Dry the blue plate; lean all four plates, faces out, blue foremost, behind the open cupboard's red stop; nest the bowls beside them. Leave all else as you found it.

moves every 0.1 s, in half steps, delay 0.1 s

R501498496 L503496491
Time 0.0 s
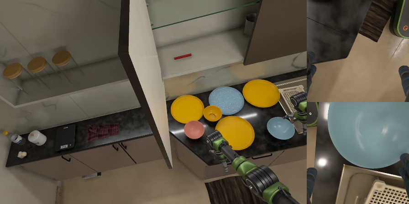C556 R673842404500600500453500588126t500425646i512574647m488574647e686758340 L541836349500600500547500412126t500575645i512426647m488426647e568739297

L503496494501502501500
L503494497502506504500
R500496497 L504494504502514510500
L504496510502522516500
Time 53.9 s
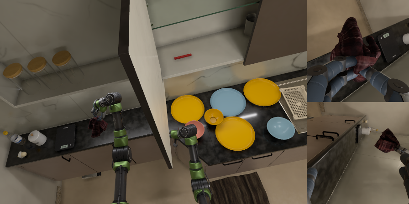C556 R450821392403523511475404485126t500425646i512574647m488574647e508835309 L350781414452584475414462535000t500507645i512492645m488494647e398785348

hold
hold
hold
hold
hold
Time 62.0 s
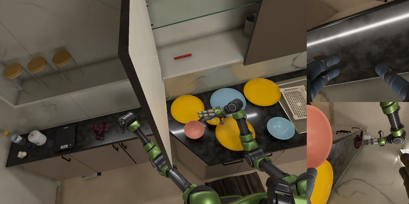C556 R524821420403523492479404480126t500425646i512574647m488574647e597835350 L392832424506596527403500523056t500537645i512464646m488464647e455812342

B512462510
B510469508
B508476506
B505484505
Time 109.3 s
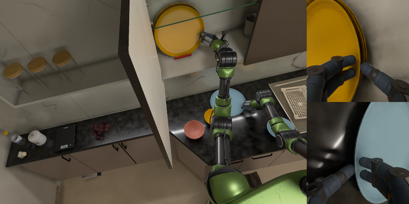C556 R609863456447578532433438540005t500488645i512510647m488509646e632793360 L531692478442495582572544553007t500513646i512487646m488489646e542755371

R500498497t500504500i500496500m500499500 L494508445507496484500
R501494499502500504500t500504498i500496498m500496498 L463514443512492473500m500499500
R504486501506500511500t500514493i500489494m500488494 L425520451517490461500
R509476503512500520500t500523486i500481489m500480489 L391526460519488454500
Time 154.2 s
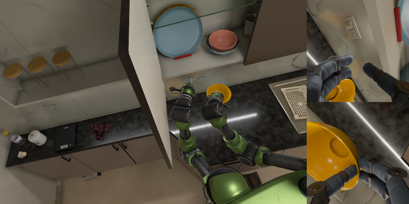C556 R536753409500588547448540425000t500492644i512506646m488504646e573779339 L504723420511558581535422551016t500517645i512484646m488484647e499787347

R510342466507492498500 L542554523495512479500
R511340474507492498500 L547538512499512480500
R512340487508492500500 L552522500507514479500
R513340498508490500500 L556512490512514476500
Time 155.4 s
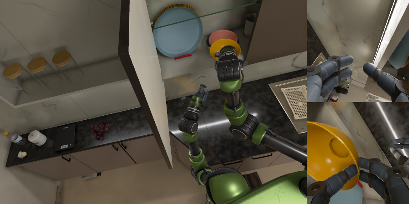C556 R541684419495583556464551421000t500492644i512506646m488504646e562727355 L525731415547527584504404529016t500517645i512484646m488484647e513807322

R535480635498488496500 L483494451517512456500
R533504628497490497500 L475496460513512460500
R530518603496494499500 L477498469509510470500
R523520574497496500500 L480498478507508479500
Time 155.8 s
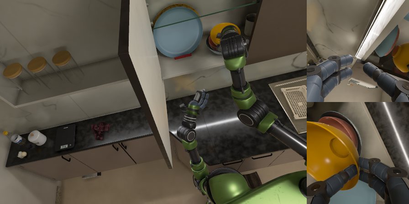C556 R546678442494584554473551418000t500492644i512506646m488504646e571716366 L523729407558504582479404519016t500517645i512484646m488484647e516812310

R514516541 L488498486504504487500
hold
hold
R504500498
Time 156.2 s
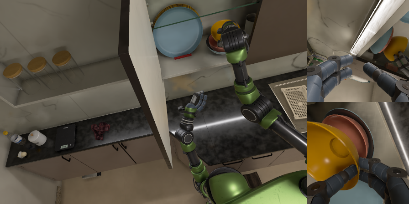C556 R548681450494585553474550417000t500492644i512506646m488504646e576715370 L521729405560498580473405518016t500517645i512484646m488484647e516813306

hold
hold
hold
hold
R504498496 L506498497
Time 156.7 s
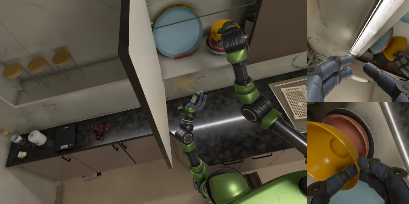C556 R548681450494585553474550417000t500492644i512506646m488504646e576715370 L521729405560498580473405518016t500517645i512484646m488484647e516813306

R506498494
L507498498
L504498498
hold
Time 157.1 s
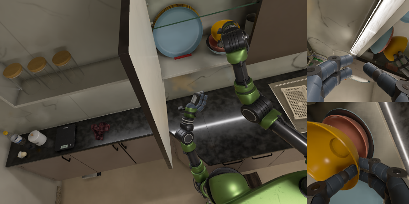C556 R548681450494584553473550417000t500492644i512506646m488504646e576716370 L521729405560498580473405518016t500517645i512484646m488484647e516813306

hold
R503502500497500500500
R503506503496500502500
R504514507490500504500
R505524513486500506500
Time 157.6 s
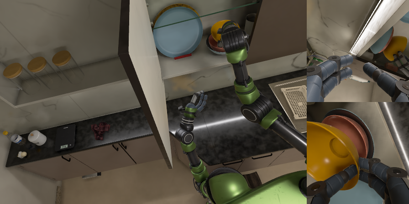C556 R548681450494585552473549417000t500492644i512506646m488504646e577715370 L521729405560498580473405518016t500517645i512484646m488484647e516813306

R508532518482500508500
R508538521480500509500
R508536518480500509500
R506532514485500507500
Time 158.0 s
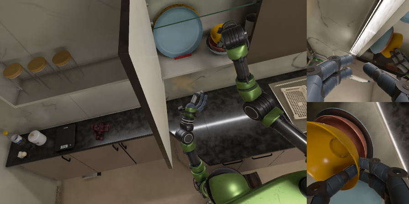C556 R549686453491589544472540413000t500492644i512506646m488504646e579714373 L521729405560498580473405518016t500517645i512484646m488484647e516813306

R506522508489500506500
R503516503
R503508500496500502500
hold
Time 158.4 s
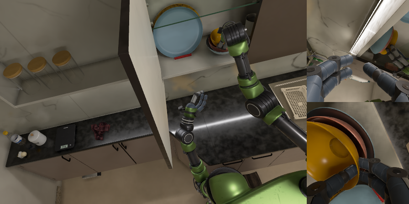C556 R549691455487592537470532410000t500492644i512506646m488504646e582713374 L521729405560498580473405518016t500517645i512484646m488484647e516813306

hold
hold
R504498496t500513494i500488494m500489495
Rt500504498i500496498m500496498
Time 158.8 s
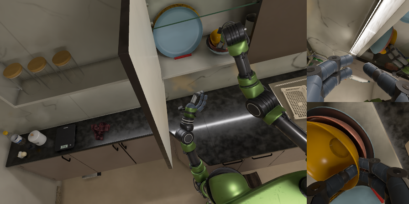C556 R549692455487592536470531410000t500492644i512506646m488504646e582713374 L521729405560498580473405518016t500517645i512484646m488484647e516813306

Rt500499500i500501500m500501500
Rt500498500i500502500m500502500
Rt500497500i500503500m500503500
Rt500497500i500504500m500504500
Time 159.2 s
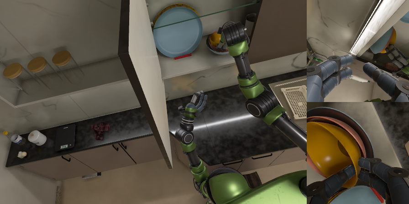C556 R549691455487592536470532410001t500489645i512508646m488506646e582713374 L521729405560498580473405518016t500517645i512484646m488484647e516813306

Rt500493500i500507500m500509500
Rt500495500
hold
Ri500504501
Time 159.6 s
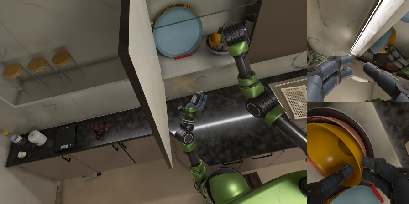C556 R549691455487592536470532410013t500484645i512514646m488514646e582713374 L521729405560498580473405518016t500517645i512484646m488484647e516813306

hold
R504492496i500503501
R506484494
R505472491
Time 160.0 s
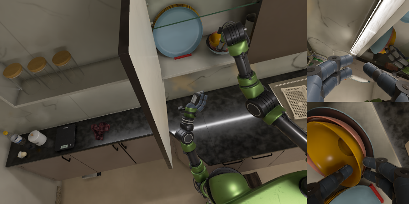C556 R549691455487592536470532410016t500483645i512516646m488515646e582713374 L521729405560498580473405518016t500517645i512484646m488484647e516813306

R507464490i500499500
R507462490
R507468490
R504480493
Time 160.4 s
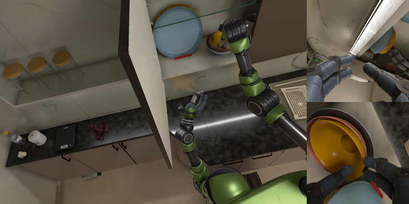C556 R549686454488592536470531410016t500483645i512516647m488516646e582708374 L521729405560498580473405518016t500517645i512484646m488484647e516813306

hold
hold
hold
R500500506
R496502513
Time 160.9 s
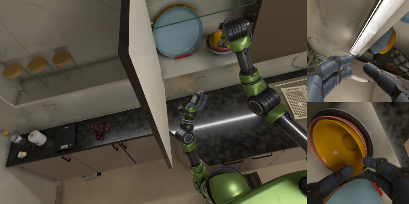C556 R549684453487592536470532410016t500483645i512516647m488516646e582706373 L521729405560498580473405518016t500517645i512484646m488484647e516813306

R492506523
R488512527
R489518523
R495524514
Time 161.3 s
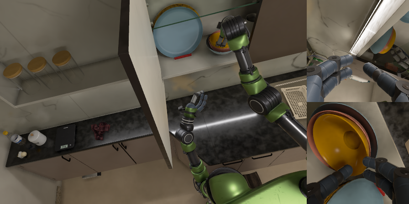C556 R548685456488592536470531410016t500483645i512516647m488516646e583704373 L521729405560498580473405518016t500517645i512484646m488484647e516813306

R500522506
R503520500
R504506498
R504492496
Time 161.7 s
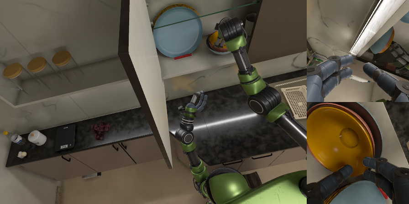C556 R546689459487592536470531410016t500483645i512516647m488516646e583705374 L521729405560498580473405518016t500517645i512484646m488484647e516813306

R504478496
R504472496
R504476496
hold
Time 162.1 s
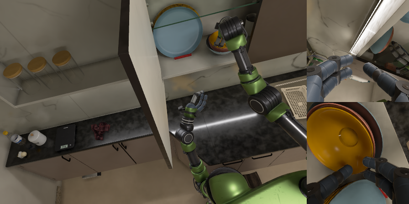C556 R546687459487592536470532410016t500483645i512516647m488516646e583703373 L521729405560498580473405518016t500517645i512484646m488484647e516813306

hold
hold
hold
R508494486504500498500t500491500i500509500m500510500
R515488473508500494500t500488500i500512500m500512500
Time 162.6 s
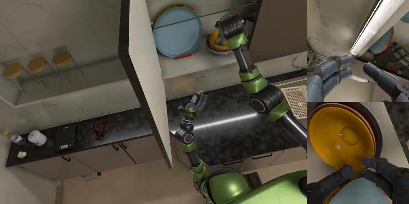C556 R546686459487592536470532410016t500483645i512516647m488516646e583701373 L521729405560498580473405518016t500517645i512484646m488484647e516813306

R527480451518500490500
R542474435525500485500
R558478431535502484500
R572488433543504483500
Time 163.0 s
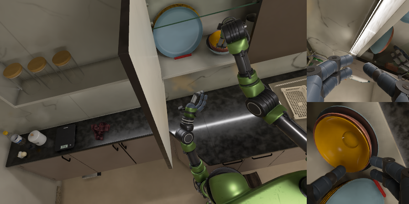C556 R549683454491589544472540413038t500472645i512527647m488527646e580710373 L521729405560498580473405518016t500517645i512484646m488484647e516813306

R578506436546508483500
R577524433543514483500
R577544419531524488500
R580560405518536492500
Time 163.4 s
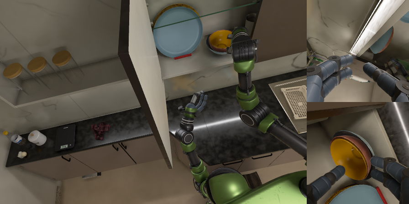C556 R561683444500577564474562426040t500471645i512528647m488527646e576731370 L521729405560498580473405518016t500517645i512484646m488484647e516813306

R592570400507544501500 L503498497
R606576405502550507500
R624578419497554511500
R638578436498554514500
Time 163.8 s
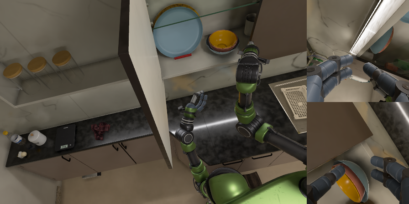C556 R575693429515571569461568438040t500471645i512528647m488527646e574748364 L521729405560498580473405518016t500517645i512484646m488484647e516813306

R649576451496552516500
R653572464495550517500
R651566478493544516500
R641558488493538516500
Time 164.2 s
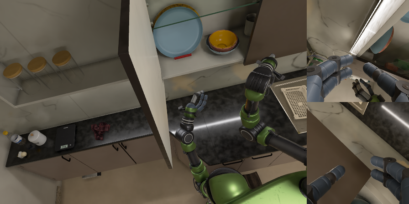C556 R597705421527574562439563452040t500471645i512528647m488527646e581759365 L521729405560498580473405518016t500517645i512484646m488484647e516813307

R614544496493528513500
R583530499496520510500
R550516500
hold
